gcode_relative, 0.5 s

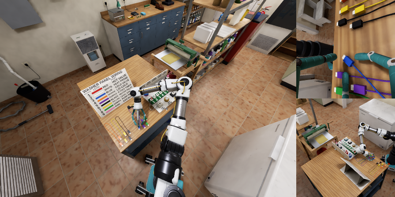R 356 -341 33, -25 66 -70, 26 -66 -71, 44, tips 0 -28 200, 25 15 199, -25 14 199. Base. Head -71 56. Camera 182 -78 900, 18 -53 -83, -95 -32 0

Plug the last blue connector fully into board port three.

G91 G1 X-4.4 Y6.8 Z-19.2 A0.0 B0.0 C0.0 S31.6
M100 (thumb) 0.0 7.7 -0.2
M100 (index) -5.7 -3.1 -0.1
M100 (middle) 5.7 -2.8 -0.1
